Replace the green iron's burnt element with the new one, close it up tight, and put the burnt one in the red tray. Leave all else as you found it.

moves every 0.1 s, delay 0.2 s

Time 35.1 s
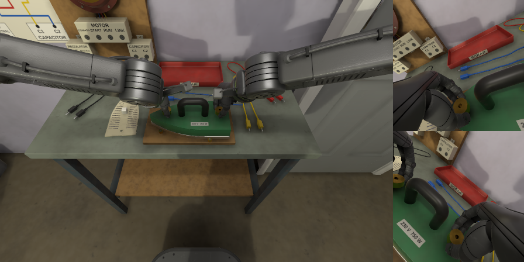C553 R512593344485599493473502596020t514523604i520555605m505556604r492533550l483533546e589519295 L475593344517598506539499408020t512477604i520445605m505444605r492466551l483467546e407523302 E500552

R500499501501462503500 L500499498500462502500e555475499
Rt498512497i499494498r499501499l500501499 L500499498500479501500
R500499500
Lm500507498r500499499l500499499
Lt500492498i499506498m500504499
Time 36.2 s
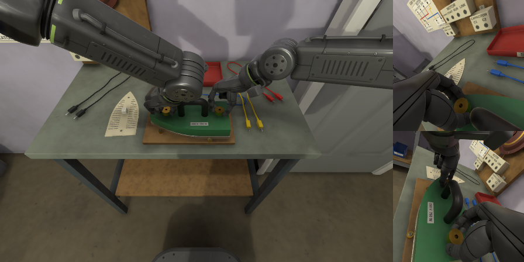C553 R512593345490598486419500559021t514522604i520555605m505556605r491535548l482534543e596534296 L474593344508599515588500452021t514478604i520444605m505444605r492465547l482466543e434508303 E500552

R500500497500540499500t500497500i500502500m500503500e498488498 L499500500500540500500t500503500i500498500m500498500
R499500497500550499500t500498500m500501500e496498503 L499500500500550500500t500503500i500497500m500497499e447511493
R499499498501560500500 L499500499500560499500i500497500r500500501l501500501e423534493
R499498500502568500500 L499499500500568499500t499502500m500498500r500500502l501500503e413548488
R498497500502572500500e454481524 L497499501501571499500r500499504l501501503e420549482
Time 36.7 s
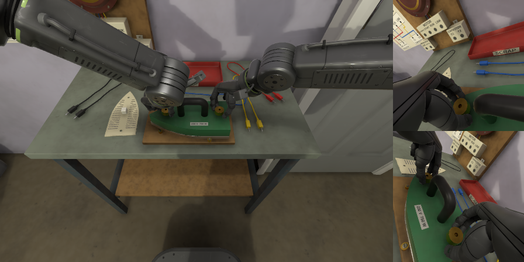C553 R513593344486598490450502586028t514519604i521560606m505560605r491535548l482534543e595530295 L474593345513599510561500421027t514481604i520441606m505441605r492466548l482467543e425506300 E500552

R497497499502571500500t499499500i499501500m500501500r500500501l500500501e434461523 L497499501501571499500
R499498498502568499500e421448516 L497499500501567499500r500500503l500500503
R501498498501563499500m500502500r500499505l500499504e417447507 L499498501501561498500r500501503e477521491
R502498498501558498500t499499500r500499504l500499503e418455499 L501497503502556498500l500500502e480542500
R501498499501546499500e433468495 L501497503501545497500
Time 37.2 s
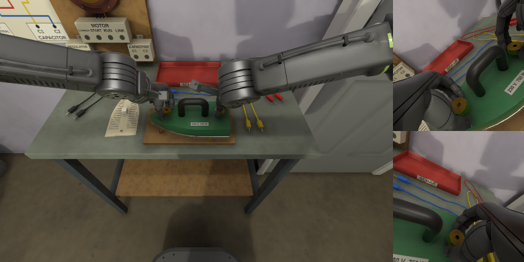C553 R512593344483598506543502590029t514519604i520560606m505560605r491535548l482534544e577520303 L474594344514599493468498405031t513483604i520439606m505439605r492466552l483468547e398521294 E500552

R500498499501529499500r500500502l500500501 L500498501501528498500r499500501l500500501e491536504
Rl500500501 L501499499500513498500l500500501
Rr500500502 L502499499
Rr500500502l501500501 Ll500500501
Rl501500501
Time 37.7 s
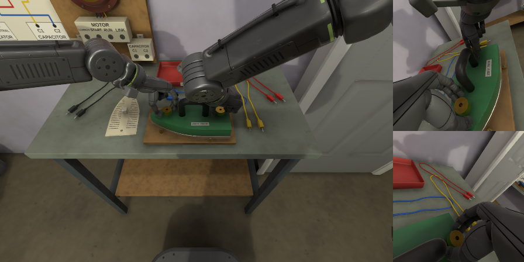C553 R513593344491598515586500551030t513518604i520561606m505561605r492534553l481533547e554507302 L474592344511599487421500438031t513483604i520439606m505439605r492467555l482467549e392534294 E500552

Rt500502500i500496499m500498500r500500502l501500502 Lt500497500i500504500m500503500
Rt500504500i500494499m500496500r500500501 Lt500495500i500506500m500505500
R501499499500499500500i500495500 L501499498501499500500i500506500m500505500
R501499499500497500500t500504500i500497500m500496500 L501499498501497500500t500496500i500506500m500505500
R501499499500494500500t499499500i500497500m500496500 L501499498500494500500t500501500i499502500m500503500
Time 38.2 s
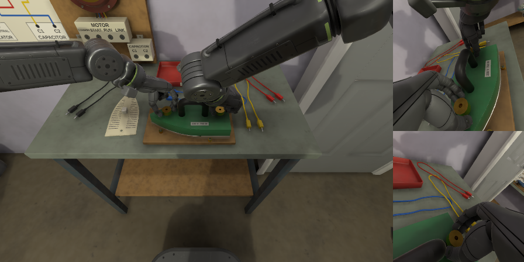C553 R512593345491598515587500550025t513520604i520556605m505559605r492534556l482533550e553507302 L474593345511598486421500439024t513480604i520443606m505442605r491467555l482467550e392534294 E500552

R501500500500488500500m500496500 L500500499500488500500t500495499i499504499m500503499
R501500499500479500500t500504499i500499500m500499500 L500500499500479500500t501489497i499506498m500505497r500500498l501500498
R501500499500466500500t501512497i499498499m500499499r500500498l500500499e526496494 L500500497500467501500t502485496i499508497m500507497e502489498
R501499499500455500500t501517496i499495499m500497498l500500498e544503494 L500500497499455501500r500500497e503497502
R501500499499444500500i499494498m500496498r500500497e567523496 L500499498500445500500t502486496i498509497m500508497l501500498
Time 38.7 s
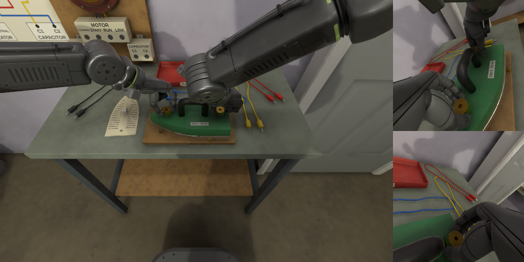C553 R512593345489598514577500564023t513519604i520554605m505555605r492534556l482533550e558506301 L474593345513599489433500426021t513478604i520445606m505444605r491467554l482467549e392531293 E500552

R502500500499435501500i499493498m500495498l501500498e581539493 L500499498501435500500t501488497m500510497r500500498
R502500501500430501500r500500498l501500498e581546488 L501499498501429500500r500500498l500500498e538489526
R502499501501430501500t499513496m500494498r500500498 L501499498501429500500r500500498l500500498e556470528
R502500500501433501500r500500498l500500498e541521485 L501499498501432500500e571454524
R502500501501438501500e525516490 L500499498501438501500t501486496r500500498l500499498e578448516
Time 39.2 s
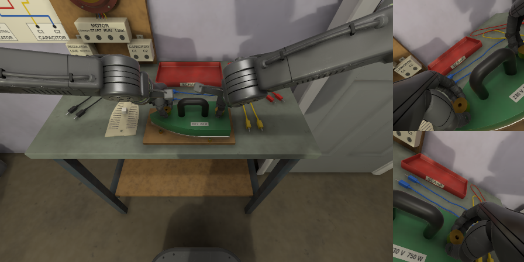C553 R512593345483599500513502599020t515522604i520554605m505555604r492534552l483533547e581515298 L474593344517599499500499400020t513477604i520444605m506443605r492467552l483467546e397530297 E500552

R501499501501443502500t498513497r500500498l500500498e522534498 L500499497501442502500e580452507
R500499502501449503500e520552505 L500499497500447502500e575461501
R501499501501463503500 L500499498500462502500t501486496m499508497r500499499l500499499e555475498
R501499500500479502500t498513496r500501498l500501499 L500499498500479501500
hold
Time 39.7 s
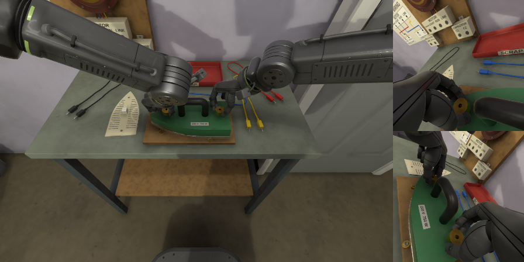C553 R512593345489599487427501568020t514522604i520555605m506556604r492533549l482533544e595531296 L474593345510599514582500443020t513477604i520445605m505444605r492467549l482466544e431509303 E500552

hold
Lr500499499l500499499
L500499499
Rt498507498i499495499m500496499 Lt500492498i499505499m500504499
R501500500500502500500t500501500i500499500m500499500 L500499499500501500500t500499500i500501500m500501500r500501501l500501501e503496499
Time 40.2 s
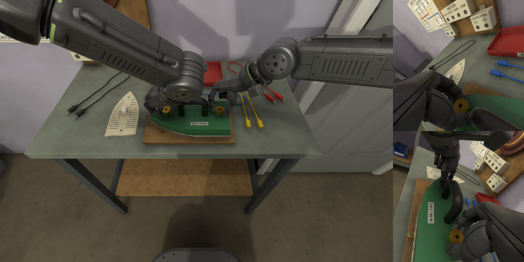C553 R512592345490598486419500559020t514523604i520555605m506556605r492534548l482534543e596534296 L474592344508599515588500453020t514477604i520445605m504445605r492465548l482465543e434508303 E500552

R501500500500507500500t500499500i500501500m500501500 L500499499500506500500t500501500i500499500m500499500l500501501e501494497
R501500500500516500500t500499500i500502500m500502500 L500499499500515500500t500501500i500498500m500498500
R501500499500527500500t499498500i500502500m500502500e497483497 L499500499500527500500t500502500i500498500m500498500
R500500497500540499500t499497500i500502500m500503500e498488498 L498499500500541500500t500503500i500498500m500498500
R499499497500550499500i500502500m500502500e496498503 L498500499500550499500t500503500i500497500m500497500e447510492
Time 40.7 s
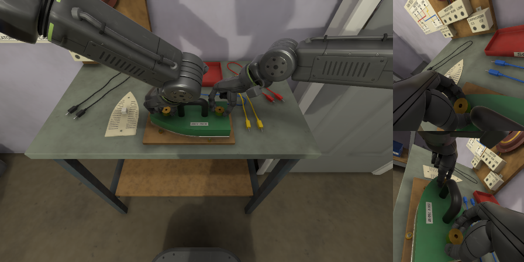C553 R512593345489598487423500564024t515521604i521557606m506558605r492534548l482534543e596532295 L474593344509599514585500447023t514479605i520443606m504443606r492466549l481466544e434507302 E500552

R498499498500560500500t500498500 L499499499500560499500t499502500r500500502l501501502e423533492
R498498500501568500500 L499500500500568499500m501498500r500500503l501502502e413549488
R498498500502572500500e456487525 L498499501501571499500r500501503l501501504e420550482
R498497499502572500500i500501500r500500502l500500501e438467524 L497499501501571499500r500500502
R499498498502567499500t499499500m500501500r500501504l500499503e425453517 L498499501501567499500r500500502e465519484
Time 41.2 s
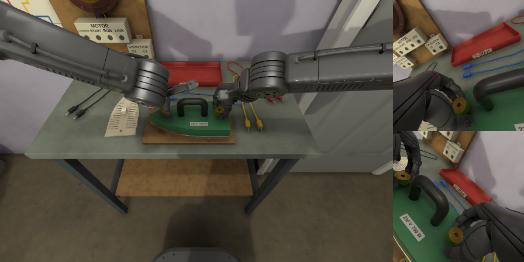C553 R512593344483598497495502600029t514518604i521560606m506560605r492534548l482534543e589528299 L475593344516599501518498402030t513482605i520439606m505439606r492466551l482467545e404517297 E500552

R501498498502561499500i499501500r500499505e420449509 L499498502502561499500r500500502l500500502e478521491
R501498498501557498500m499501500r500500503l501498503e421456501 L501497503502555498500t499500500e481539500
R501498499501547498500t499500500l500499504e434467497 L501497503501545497500r500500502e485547504
R500498499500530499500r500500502l500500503 L501498501500528498500l500500501
L500499499500514498500
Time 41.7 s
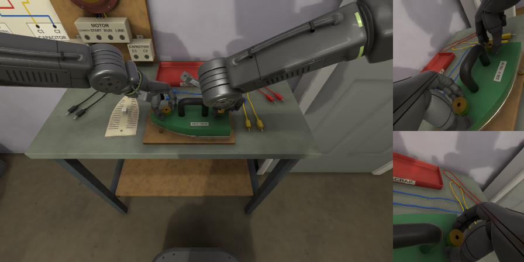C553 R512593345487598512571501571031t513518604i520561606m506561605r492534552l482533547e565513304 L474593344511599489439499421030t513482605i520439606m505439606r492467554l482467549e394525293 E500552

hold
Rr500500502
hold
Rt500502500i500497500m500498500 Lt500497500i500503500m500503500
Rt500505500i500494500m500495500 Lt500495500i500506500m500506500
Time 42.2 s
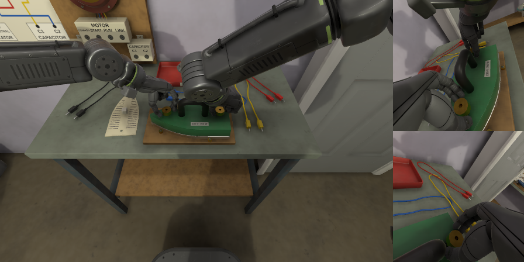C553 R512593345491598515587500550031t513518604i520561606m505561605r492534555l482533550e555509303 L474593345511599487421500439030t512482605i520439606m505439606r492467555l482467550e392534294 E500552

Lt500495500i500506500
Rt500504500i500494500m500495500 Lt500495500i500506500m500506500
Rt499500500i500498500 Lt500499499i499502499m500502499
Rt500505499i500497499m500499499r500500499 Lt501494498i499504498m500504498
R501499499500499500500t500507499m500499499r500500497l500500498 L501499499500499500500t501492498i499504499m500504498r500500498l501500498
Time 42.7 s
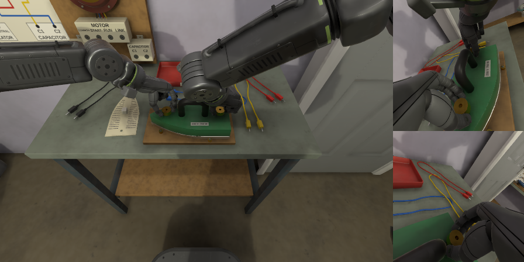C553 R512593345491598515587500550023t513520605i520555606m505556605r492534556l482533550e555509303 L474593345511598487421500439022t512479605i521444606m505444606r492467555l482467550e392534294 E500552

R501499499500492500500t501509498i500496499m500497499l501500498 L501499499500492500500
R501499499500483500500 L500499498500482500500r500500497
R502500499500469500500r500500498l501500498e523495493 L500499497500468501500i499505499l500500498e502485497
R502500500500456500500r500500498 L500500497500456501500r500500498
R502500499500446501500i499496499r500500498l500500498e554509491 L501500497500446501500
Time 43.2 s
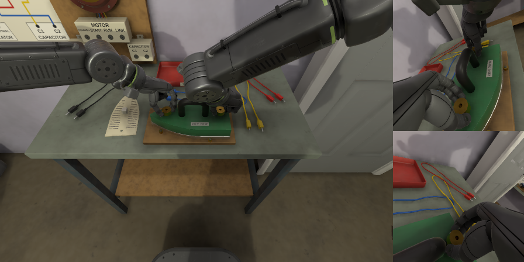C553 R512593345490599514582500557021t513521604i520554605m505556605r492534553l482533548e557508302 L474593345512598487426500433021t513478604i520444606m505444605r492467553l483467548e392532293 E500552

R501500500500436501500r500500498l500500498e575530492 L500499498501437500500t501495499m499506498r500500498l500500498
R501499500500437501500r499500498e577539490 L500499499502436500500
R502498500501455500500 L500497500502454500500
R502497499502476500500 L499496500502475500500
L499496499t503494499m500506498r500499499l500499499
